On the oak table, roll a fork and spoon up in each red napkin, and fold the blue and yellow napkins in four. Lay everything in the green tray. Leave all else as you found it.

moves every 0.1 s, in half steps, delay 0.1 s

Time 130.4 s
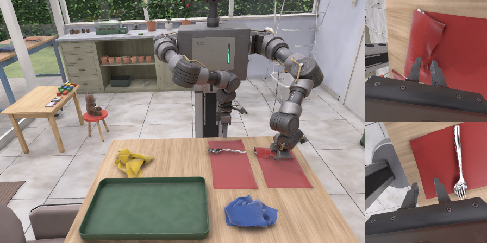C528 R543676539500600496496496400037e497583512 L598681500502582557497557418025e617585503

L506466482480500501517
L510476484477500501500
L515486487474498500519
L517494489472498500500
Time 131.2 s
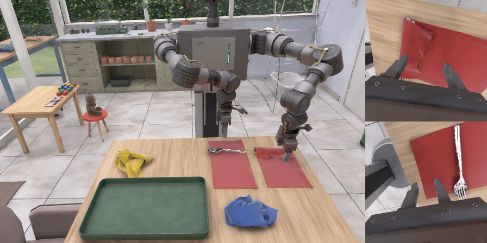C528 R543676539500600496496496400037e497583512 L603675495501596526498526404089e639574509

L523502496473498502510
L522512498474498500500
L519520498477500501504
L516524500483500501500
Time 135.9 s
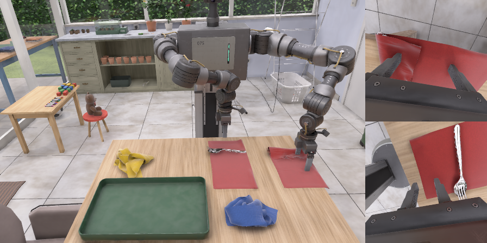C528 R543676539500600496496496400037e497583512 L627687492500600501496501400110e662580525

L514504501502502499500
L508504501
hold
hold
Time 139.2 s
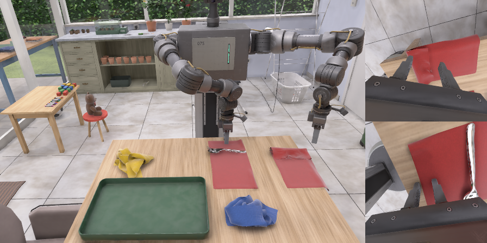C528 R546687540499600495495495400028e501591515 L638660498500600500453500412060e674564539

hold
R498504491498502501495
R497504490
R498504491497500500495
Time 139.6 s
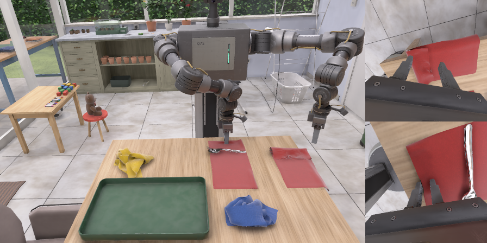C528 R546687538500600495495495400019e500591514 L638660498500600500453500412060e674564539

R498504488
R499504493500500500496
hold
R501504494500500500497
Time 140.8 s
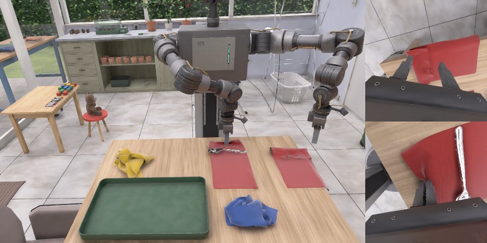C528 R546687535500600494495494400003e499590514 L638660498500600500453500412060e674564539

hold
hold
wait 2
R500496500
R500486500
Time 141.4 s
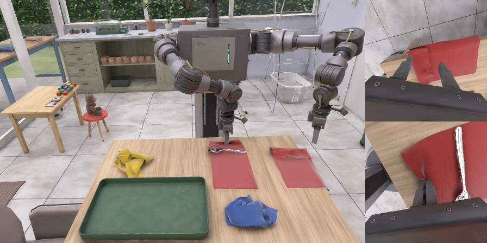C528 R546687535500600494495494400004e499590514 L638660498500600500453500412060e674564539

R499476498
R499470498
R498466494503500500500
R498466491507500499500
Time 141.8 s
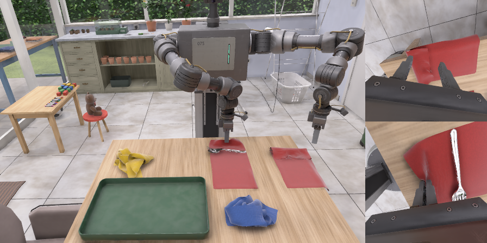C528 R546683534500600494495494400004e498588513 L638660498500600500453500412060e674564539

R497466484512500498500
R496470477514500499500
R497472471517500499500
R497478468520500499500
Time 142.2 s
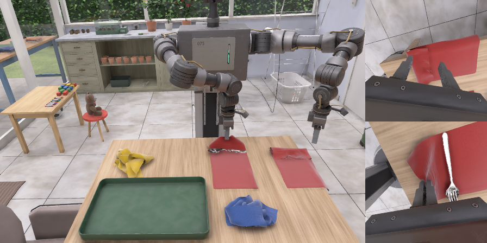C528 R545676531500600502495502400004e494583511 L638660498500600500453500412060e674564539

R496480467520500499500e474482493
R498484466519500498500
R499488464519500498500
R498494463519500498500
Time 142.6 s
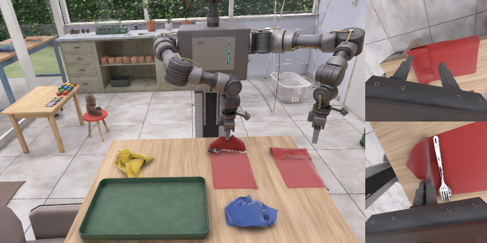C528 R545672524501599515495515401004e489580510 L638660498500600500453500412060e674564539

R497498461520500496500
R497502461521500493500
R497508461521500493500
R497510461519500492500
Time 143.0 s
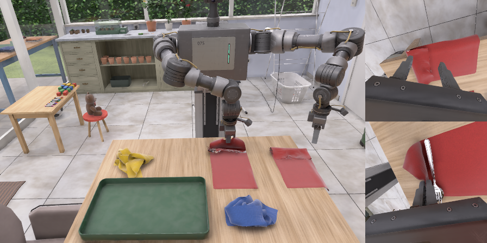C528 R545672517504596529496529404004e487580509 L638660498500600500453500412060e674564539

R498514466518500493500
R499516467516500492500
R499520470515498493500
R497524471513498494500
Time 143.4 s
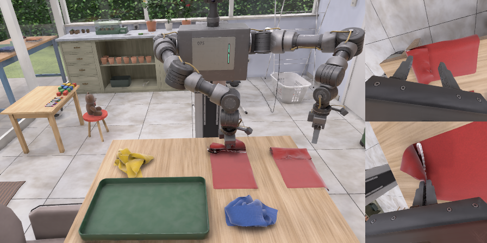C528 R544675510508591541498541409004e490583510 L638660498500600500453500412060e674564539

R498526478512498495500
R498522481509500495500
R499518486507500496500
R500514490506500498500
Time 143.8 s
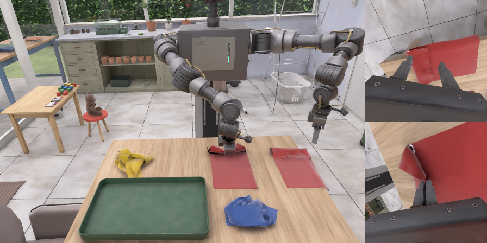C528 R544679505511587548500548412004e497588513 L638660498500600500453500412060e674564539

hold
hold
R500500500
hold
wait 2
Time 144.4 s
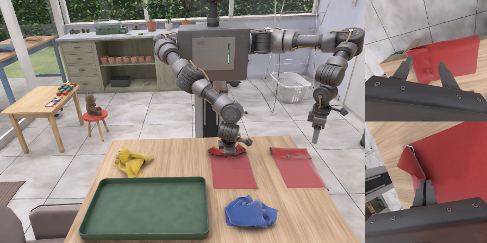C528 R544681504511586550501550413004e501590514 L638660498500600500453500412060e674564539

R500502497500500500510
R499504493500500500513
R500506490
R499508493500500500507
R499508493
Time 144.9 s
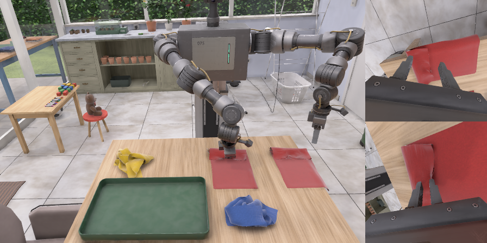C528 R544682503511586550501550413017e503590515 L638660498500600500453500412060e674564539

R499506493
hold
hold
hold
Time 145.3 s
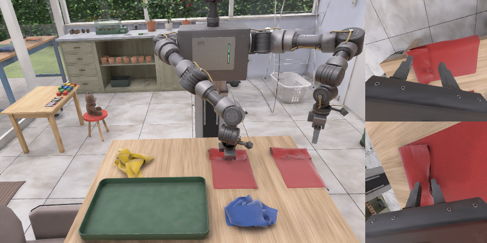C528 R544683502512586550501550413024e505592517 L638660498500600500453500412060e674564539

hold
hold
R496484501494500499500 L486504499501504507500
R490466500490500500500 L472508497501510514500
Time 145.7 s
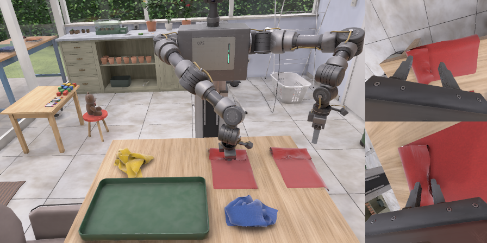C528 R544683502511586549500550413024e505592517 L638660498500600500453500412060e674564539

R483448498486502501500 L459512498501516520500
R477446501481504502504 L451512497499520521500
R466446500480510504500 L445514496498522525500
R455450499481516508506e407458478 L441512494497524528500
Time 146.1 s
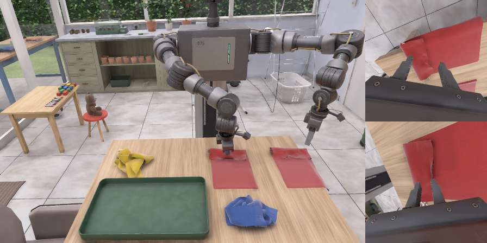C528 R541673502511591539498540408028e491585511 L630662497487599501444493418060e674566539

R442458499482518510500e412462485 L442510493496524529500
R433462498481518511503e414466490 L445506491494524531500
R424466496482518510500e411470499 L445502491491524530500
R415470495482518510503e415460500 L448500491489524530500
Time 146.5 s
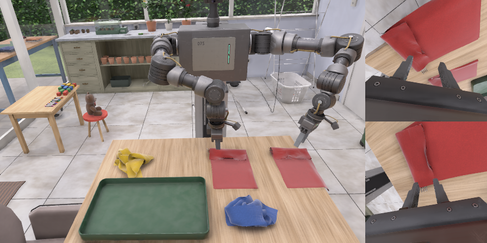C528 R529665501509596525485526405033e473577507 L618664495468595502434478428060e674570539

R410474494482518510500e416458505 L450498490487522529500
R407476494481518511503e422454510 L455496490487522529500
R408478493482518510500e425460513 L456492487485522528500
R408480493482518510500e430466516 L459490488483522530500
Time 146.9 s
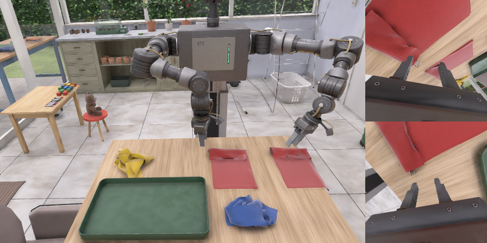C528 R512660499505599511471512405039e456569508 L609664493450587501429460442060e675573539

R411484493485520510500 L460488489482520528500
R416488492488522507503 L464488488480518527500
R419488489494524505500e437482521 L469484487478518526500
R420490491497526503500e442468524 L473484486476518528500
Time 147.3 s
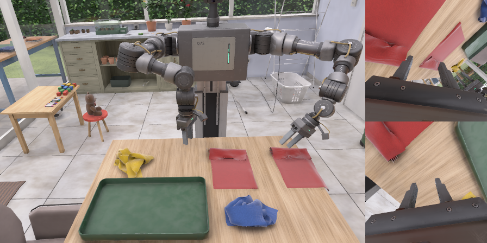C528 R495657497501600500458501409042e442564511 L601662491435576498432440458060e675577540

R418490492501528502500e444472526 L476482486475518526500
R418490492500528500503e439482530 L479480487475516523500
R419490489500526500500 L481478487472514523500
R419492489500526500500 L484478487472514523500
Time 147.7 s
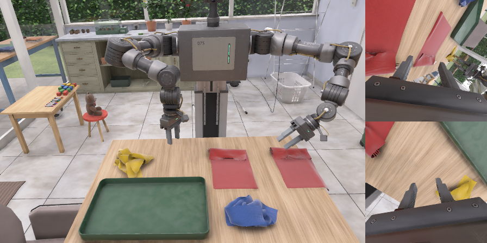C528 R479655495500600500441500419045e429559516 L597658488423563494439424478060e676580542

R416492489500526500500 L487478487471514521500
R419492489500526500503 L491478486471512521497
R417494488500528500500 L494478487470510520497
R416494486501528502500 L498476488467510520500
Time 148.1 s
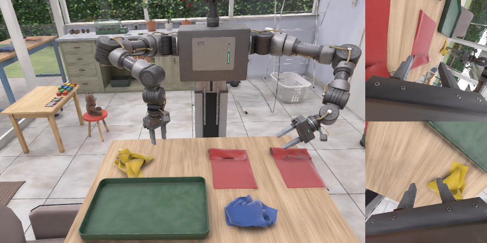C528 R463653493501600500428500431048e417559523 L594654485414550491450413500059e677583544

R416496486501528502500e457496533 L500476490466510518500
R419496487500526500500e461496532 L502478490466510518500
R426498489500524500500e465500529 L505476491467508517500
R435500491500520500503e475500523 L506478492467506517500
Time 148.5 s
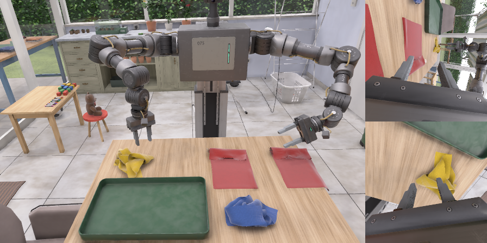C528 R446652490501600500416500445048e408559529 L595649483408536487462411524057e678586546

R451500494500516500500e481500518 L509476492466506515500
R466498494498512501500 L512478493465506514500
R483498496 L515476493463504512500
R493500498 L517480496463502512500
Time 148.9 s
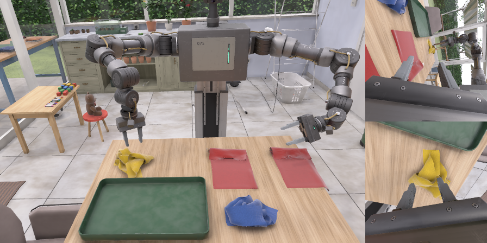C528 R437652489500600500411500454051e404559533 L597644481404524484471416546057e679588548

L519480498465502511500
L517480499466502510500
L510486500477502506500e498506501
Le497502497
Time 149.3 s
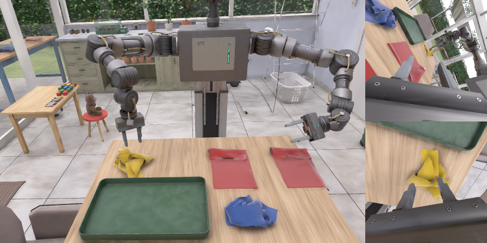C528 R437652488500600500411500454051e404559534 L600640481403513480477428565057e680591551

L500500500
hold
hold
L508492501485500504500
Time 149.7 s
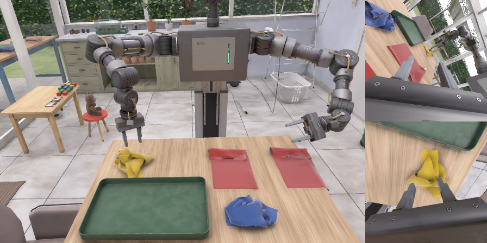C528 R437652488500600500411500454051e404559533 L600640481403512480478429567057e680591551

L518484500470500507500
L525480502461500509500
L527480504461500506500
L525482505463500505500
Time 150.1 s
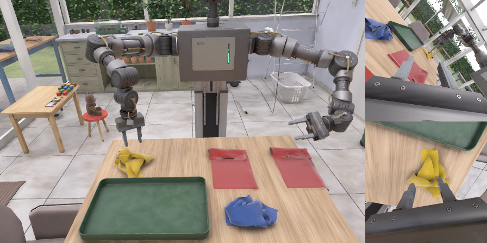C528 R437652488500600500411500454051e404559533 L604637481402504479480443579057e680592552

L525482505463500505500
L525484505463498505500
L528486508463498505500
L529484510461498503500
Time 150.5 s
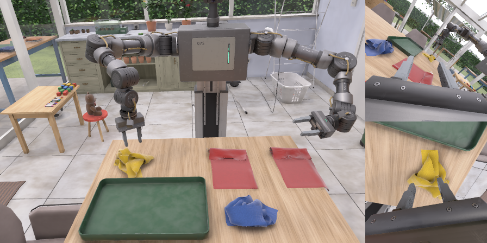C528 R437652488500600500411500454051e404559533 L609634482402496478481464591057e681594554

L530486511461498503500
L529486513460498502500
L528488515460496502500
L528488515460496502500
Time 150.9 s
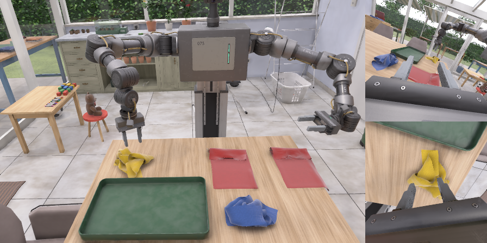C528 R437652488500600500411500454051e404559533 L615631485403489479480490597057e681597557

L528490515463496502500
L528490515464498501500
L527490517463498499500
L527490520462496498500
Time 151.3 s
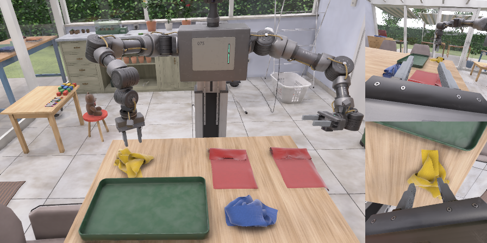C528 R437652488500600500411500454051e404559534 L621629488403484480478515596057e681600559

L528492521460496499500
L529494523462496498500
L528494521462496498500
L526494522462496498500
